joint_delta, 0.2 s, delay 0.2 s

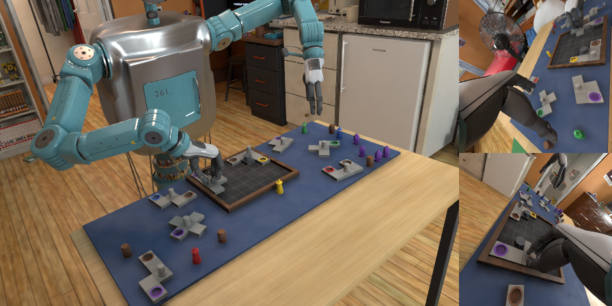R joints 64 39 -56 101 81 -68 -23, 503 -98 828, -6 6 -100, 29 95 4, 5, tips 14 36 124, 24 56 126, 6 56 125. L joints -25 112 28 116 101 -35 -2, 499 307 917, 0 0 -100, -80 60 0, 96, tips 15 12 123, 21 -106 124, 4 -106 125. Torso joints 213. Base. Camera 1234 -482 1341, -74 47 -48, 58 81 -11

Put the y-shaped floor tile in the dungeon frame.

R494500497497497507494495t502510497i498492497m500498499 L499500500499501500499500t500500500i500500500m500500500
